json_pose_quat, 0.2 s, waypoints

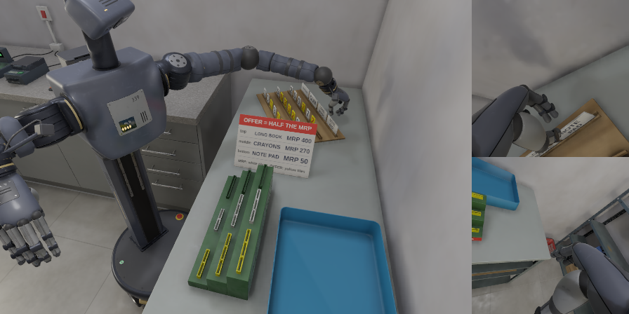R 369 -360 1155, 0 0 -100, 98 -17 0, 96, tips 15 -12 123, 21 106 124, 4 106 125, -13 107 122, -28 104 102. L 480 755 956, -14 13 -98, -62 -79 -1, 16, tips 15 -31 124, 24 -62 126, 6 -62 125, -10 -41 66, -22 -39 60. Base. Camera 884 -344 1641, -51 55 -66, 74 67 -1
{"right": {"position": [0.369, -0.360, 1.155], "rotation": [0.001, 0.766, 0.643, 0.000], "gripper": 0.096, "thumb": [0.015, -0.012, 0.123], "index": [0.021, 0.106, 0.124], "middle": [0.004, 0.106, 0.125], "ring": [-0.013, 0.107, 0.122], "little": [-0.028, 0.104, 0.102]}, "left": {"position": [0.480, 0.755, 0.956], "rotation": [0.038, -0.941, 0.324, 0.088], "gripper": 0.016, "thumb": [0.015, -0.031, 0.124], "index": [0.024, -0.062, 0.126], "middle": [0.006, -0.062, 0.125], "ring": [-0.010, -0.041, 0.066], "little": [-0.022, -0.039, 0.060]}, "base": [0.000, 0.000, 0.000]}

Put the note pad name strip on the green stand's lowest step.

{"right": {"position": [0.369, -0.359, 1.155]}, "left": {"position": [0.480, 0.754, 0.936], "rotation": [0.041, -0.943, 0.319, 0.090], "index": [0.023, -0.062, 0.125], "little": [-0.021, -0.039, 0.060]}}
